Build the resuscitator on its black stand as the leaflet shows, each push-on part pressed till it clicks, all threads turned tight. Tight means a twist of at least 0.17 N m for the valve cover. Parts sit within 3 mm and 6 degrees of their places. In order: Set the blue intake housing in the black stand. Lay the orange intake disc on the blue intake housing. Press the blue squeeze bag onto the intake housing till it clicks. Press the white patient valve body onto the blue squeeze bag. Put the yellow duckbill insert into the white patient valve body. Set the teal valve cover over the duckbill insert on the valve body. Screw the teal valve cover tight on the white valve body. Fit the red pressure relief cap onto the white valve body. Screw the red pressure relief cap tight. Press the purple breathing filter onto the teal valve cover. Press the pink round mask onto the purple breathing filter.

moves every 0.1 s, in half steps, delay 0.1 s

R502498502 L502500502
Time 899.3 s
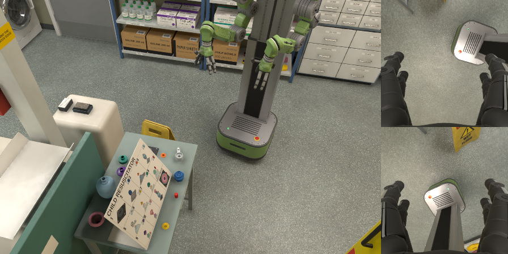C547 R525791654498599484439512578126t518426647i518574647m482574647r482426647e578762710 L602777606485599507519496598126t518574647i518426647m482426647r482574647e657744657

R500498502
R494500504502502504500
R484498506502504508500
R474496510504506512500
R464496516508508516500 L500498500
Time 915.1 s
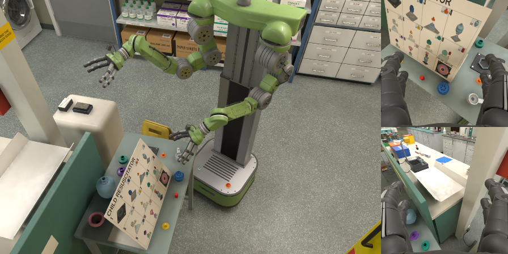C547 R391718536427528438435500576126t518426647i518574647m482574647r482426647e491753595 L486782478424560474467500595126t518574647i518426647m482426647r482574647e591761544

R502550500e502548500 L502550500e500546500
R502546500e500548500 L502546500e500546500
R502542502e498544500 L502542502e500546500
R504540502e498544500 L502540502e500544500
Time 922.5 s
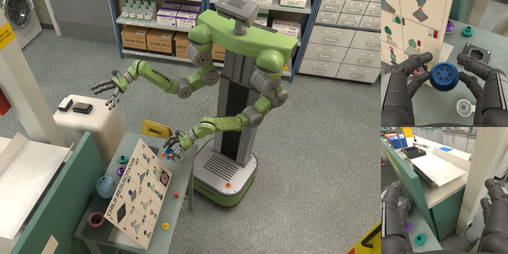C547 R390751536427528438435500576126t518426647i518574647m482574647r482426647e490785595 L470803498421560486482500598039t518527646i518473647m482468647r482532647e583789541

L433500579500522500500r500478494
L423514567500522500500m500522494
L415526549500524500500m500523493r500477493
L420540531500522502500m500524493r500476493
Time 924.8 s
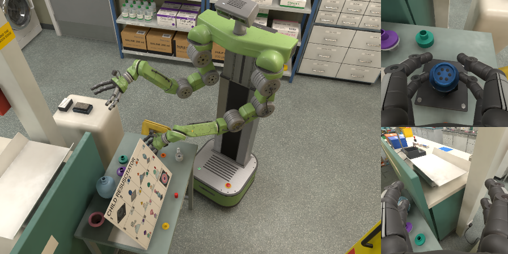C547 R390751536427528438435500576126t518426647i518574647m482574647r482426647e491785595 L438827517421560509512500599039t518527646i518473647m482469647r482531647e561791536

L502510500m500536487r500463486
L502510500
L502508500m500537486r500462486
L504504502m500538486r500461485
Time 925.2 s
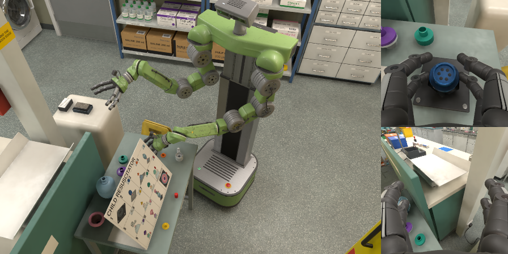C547 R390751536427528438435500576126t518426647i518574647m482574647r482426647e491785595 L438830517421560509512500599039t518527646i518473647m482469647r482531647e561792536

hold
L502500500m500539485
hold
Lt500502500i500498500
Lt500507500i500493500m500533487r500466487
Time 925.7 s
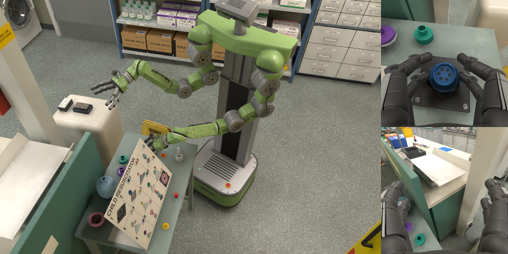C547 R390751536427528438435500576126t518426647i518574647m482574647r482426647e491785595 L438830517421560509512500599039t518528646i518472647m482469647r482531647e561792536

L502502500t500512500i500487500m500528490r500472490
Lt500512500i500488500m500525491r500475491
Lm500523492r500476491
Lt500503500m500522492r500478492
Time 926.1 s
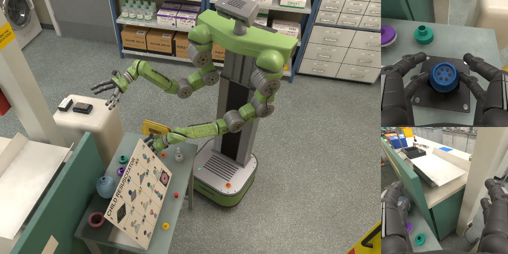C547 R390751536427528438435500576126t518426647i518574647m482574647r482426647e491785595 L438830517421560509512500599064t518540647i518460647m482469646r482532646e561792536

Lm500520493r500480493
Lm500518494r500481494
Lm500516495r500483495
Lm500515496r500484496
Lm500513497r500486496
Lm500512498r500488497
Lm500510498r500489498
Lm500508499r500491498
Lm500507499r500492499
Lm500505500r500494499
Lm500504500r500496500
Lm500502500r500497500
Lm500501500r500499500
Lm500499500r500500501
Lm500498501r500501501
Lm500496501r500502501
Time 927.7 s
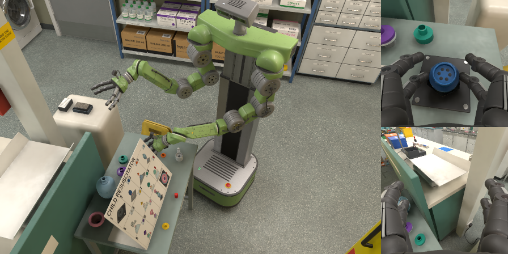C547 R390751536427528438435500576126t518426647i518574647m482574647r482426647e491785595 L438831517421560509512500599066t518541647i518459647m482465647r482534647e561792536

Lm500496501r500503500
Lm500495500r500504500
Lm500495500r500505500
Lr500504500
Lr500503500
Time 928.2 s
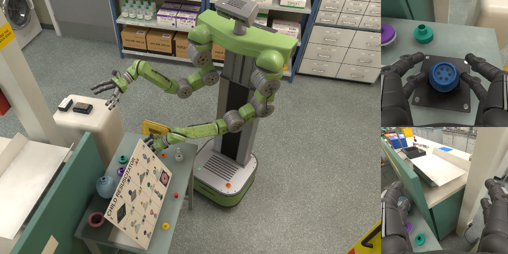C547 R390751536427528438435500576126t518426647i518574647m482574647r482426647e491785595 L438831517421560509512500599066t518541647i518459647m482459647r482539647e561792536

Lr500502500
hold
L508496500
L524492498
L540486497
L550482495
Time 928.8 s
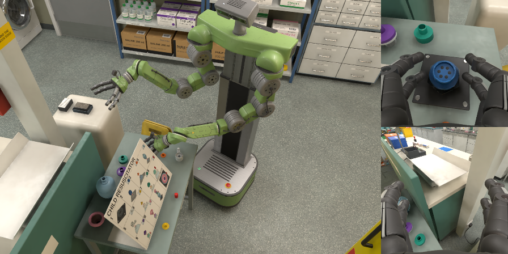C547 R390751536427528438435500576126t518426647i518574647m482574647r482426647e491785595 L441830517421560509512500599066t518541647i518459647m482459647r482541647e565793537

L558480493t500496500i500504500m500504500r500496500
L568478493500492502500t500490500i500509500m500509500r500490500
L574474495500484502500t500488500i500512500m500512500r500488500
L568472501500480502500t500488500i500512500m500512500r500488500
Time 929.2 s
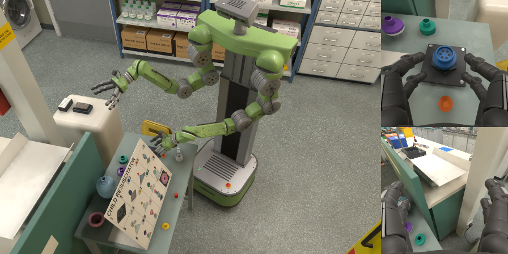C547 R390751536427528438435500576126t518426647i518574647m482574647r482426647e491785595 L454826515420559506508500600055t518535647i518464647m482464647r482535647e578794540

L556472503500480502500t500496500i500504500m500505500r500496500
L538480502500486500500t500495499i500507498m500507498r500493498
L522488500500492500500t500497500i500503500m500503500r500497500
Lt500498499i500503499m500503499
